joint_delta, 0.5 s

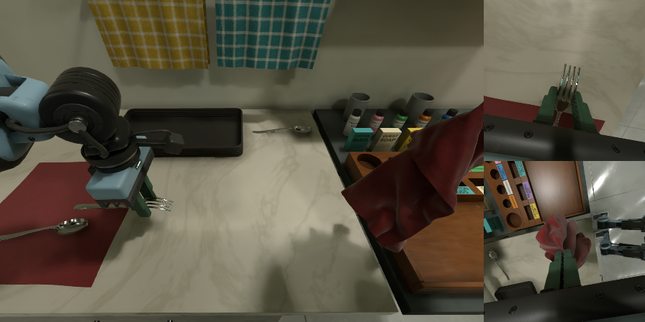R joints 158 51 -83 107 123 -115 -25, 409 -256 1103, -1 -2 -100, -100 1 1, 2. L joints 142 45 -104 119 -79 82 -18, 448 181 871, 0 -2 -100, -100 -1 0, 24. Torso joints 304. Base. Head 0 45. Camera 227 0 1207, 71 0 -71, 0 -100 0

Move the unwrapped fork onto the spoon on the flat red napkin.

R500500500499500499500499 L524658482531491536388491 B500500500
